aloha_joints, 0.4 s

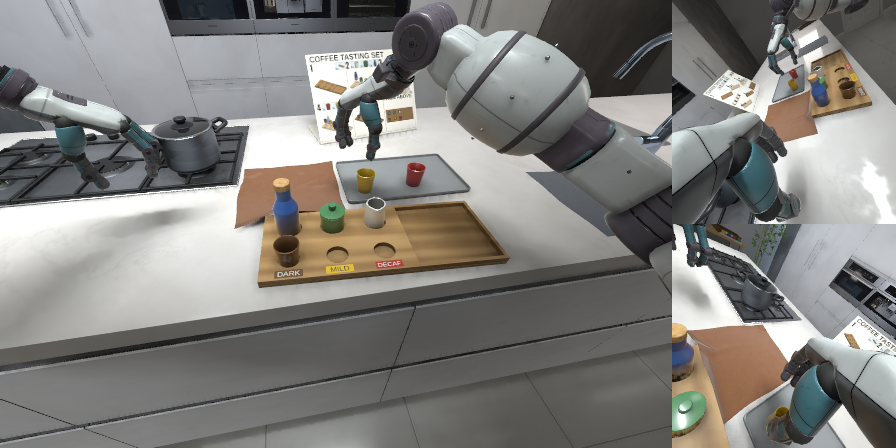R joints 107 34 -60 93 73 -77 12, 825 -52 1078, -1 0 -100, 75 67 -1, 64, tips 22 15 154, 30 100 155, 5 100 155. L joints 92 70 -43 98 102 -80 -30, 698 424 1079, 0 0 -100, -58 82 0, 64, tips 22 -16 153, 30 -101 154, 6 -100 154. Torso joints 403. Base. Head 0 42. Camera 231 0 1361, 74 0 -67, 0 -100 0
[1.605, 1.229, -0.744, 1.708, 1.786, -1.393, -0.531, 0.54, 0.022, -0.016, 0.153, 0.030, -0.101, 0.154, 0.006, -0.100, 0.154, 1.876, 0.598, -1.048, 1.624, 1.274, -1.346, 0.207, 0.54, 0.022, 0.015, 0.154, 0.030, 0.100, 0.155, 0.005, 0.100, 0.155, 0.403, 0.000, 0.000, 0.000, -0.002, 0.732]

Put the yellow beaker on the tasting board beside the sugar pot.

[1.605, 1.230, -0.744, 1.709, 1.787, -1.393, -0.531, 0.54, 0.022, -0.015, 0.153, 0.030, -0.101, 0.154, 0.006, -0.100, 0.154, 1.819, 0.598, -1.059, 1.537, 1.234, -1.274, 0.127, 0.54, 0.022, 0.016, 0.153, 0.029, 0.100, 0.155, 0.005, 0.100, 0.154, 0.403, 0.000, 0.000, 0.000, -0.003, 0.731]
